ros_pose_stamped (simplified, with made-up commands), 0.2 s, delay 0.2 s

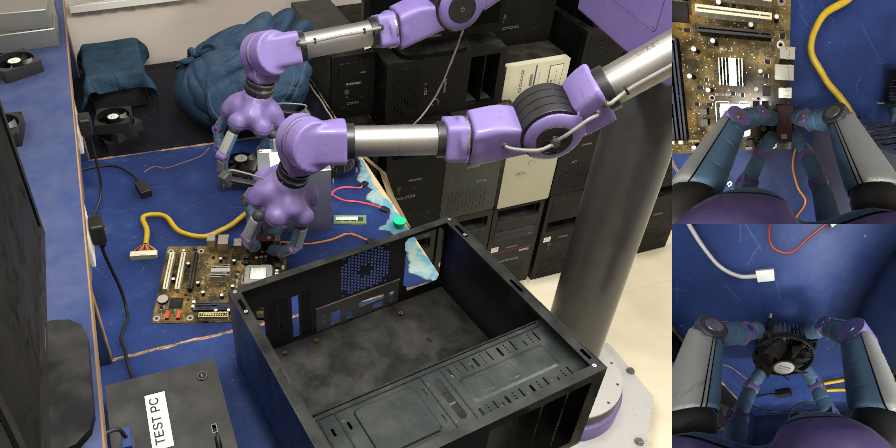R 821 -174 803, 26 2 -97, 67 72 19, 82, tips 0 -50 178, 49 1 178, 0 51 178, -52 0 178. L 796 81 801, 29 -22 -93, 58 -73 36, 32, tips 0 26 178, 23 0 178, 1 -26 178, -23 1 178. Camera 845 1130 1681, -14 -76 -63, -98 17 0
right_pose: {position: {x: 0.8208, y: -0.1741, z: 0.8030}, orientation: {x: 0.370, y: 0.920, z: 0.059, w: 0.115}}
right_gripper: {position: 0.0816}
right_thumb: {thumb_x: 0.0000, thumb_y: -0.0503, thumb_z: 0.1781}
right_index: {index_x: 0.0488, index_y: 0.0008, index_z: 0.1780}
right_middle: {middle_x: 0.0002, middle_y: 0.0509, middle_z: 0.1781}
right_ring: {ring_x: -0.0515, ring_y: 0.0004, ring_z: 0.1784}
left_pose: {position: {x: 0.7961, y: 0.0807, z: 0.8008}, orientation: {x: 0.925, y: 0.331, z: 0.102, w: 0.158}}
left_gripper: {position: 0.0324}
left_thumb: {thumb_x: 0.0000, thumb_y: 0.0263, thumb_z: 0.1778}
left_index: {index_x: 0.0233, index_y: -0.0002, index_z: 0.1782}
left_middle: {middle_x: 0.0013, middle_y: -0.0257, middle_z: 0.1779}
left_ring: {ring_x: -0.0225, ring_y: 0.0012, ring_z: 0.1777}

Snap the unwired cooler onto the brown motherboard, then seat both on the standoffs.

right_pose: {position: {x: 0.8211, y: -0.1743, z: 0.8035}, orientation: {x: 0.370, y: 0.920, z: 0.060, w: 0.116}}
right_gripper: {position: 0.0668}
right_thumb: {thumb_x: 0.0000, thumb_y: -0.0277, thumb_z: 0.1700}
right_index: {index_x: 0.0177, index_y: 0.0003, index_z: 0.1655}
right_middle: {middle_x: 0.0000, middle_y: 0.0188, middle_z: 0.1660}
right_ring: {ring_x: -0.0187, ring_y: 0.0002, ring_z: 0.1660}
left_pose: {position: {x: 0.7962, y: 0.0803, z: 0.7976}, orientation: {x: 0.925, y: 0.329, z: 0.109, w: 0.155}}
left_gripper: {position: 0.0175}
left_thumb: {thumb_x: 0.0000, thumb_y: 0.0043, thumb_z: 0.1656}
left_index: {index_x: 0.0003, index_y: 0.0075, index_z: 0.1651}
left_middle: {middle_x: -0.0077, middle_y: 0.0103, middle_z: 0.1529}
left_ring: {ring_x: 0.0005, ring_y: -0.0078, ring_z: 0.1647}
